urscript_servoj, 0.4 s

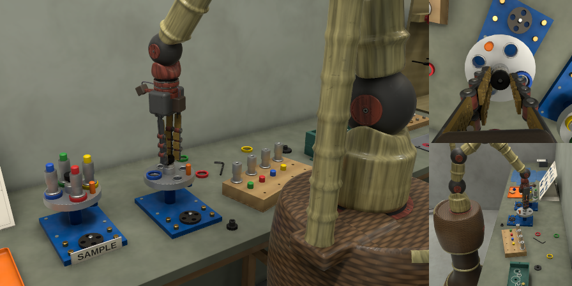R joints -18 11 36 96 0 37 171, 525 165 157, 0 0 -100, -46 89 0, 30. Torso joints 268. Base. Camera -416 675 618, 76 -53 -37, -57 -82 1
servoj([-0.3205, 0.1878, 0.6259, 1.6794, 0.0006, 0.6418, 2.9872])
rq_move(198)
set_torso([0.268])
set_base([0.000, 0.000, 0.0000])

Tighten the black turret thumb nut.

servoj([-0.3223, 0.1883, 0.6265, 1.6798, -0.0011, 0.6418, 2.9851])
rq_move(178)
set_base([0.000, 0.000, 0.0003])
